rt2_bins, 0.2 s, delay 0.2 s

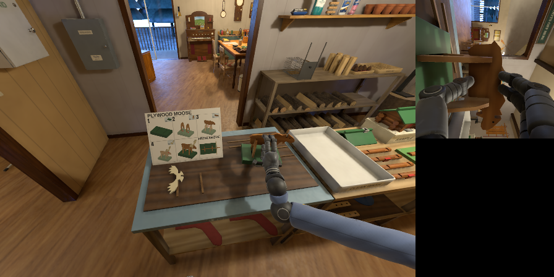R 777 -206 147, 100 5 3, -2 -2 100, 50, tips 0 -34 176, 15 38 178, -15 40 178. Base. Head 9 41. Camera 138 7 699, 75 12 -66, 16 -99 0

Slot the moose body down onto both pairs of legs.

0 119 128 130 128 128 128 149 128 129 128 128 128 128 128 128 128 128 128 128 128 128
